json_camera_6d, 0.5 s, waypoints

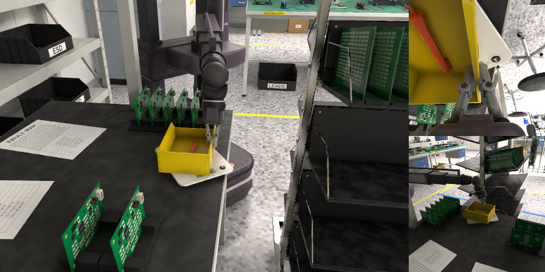R 22 22 927, -4 98 18, 99 6 -12, 2. Camera 548, 0 -87 -49
{"arm": {"position": [0.022, 0.022, 0.927], "rotation": [0.126, -0.176, 0.976, 0.991, 0.062, -0.116], "gripper": 0.002}}

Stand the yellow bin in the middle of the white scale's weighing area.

{"arm": {"position": [0.022, 0.023, 0.928], "rotation": [0.126, -0.176, 0.976, 0.991, 0.063, -0.117], "gripper": 0.042}}
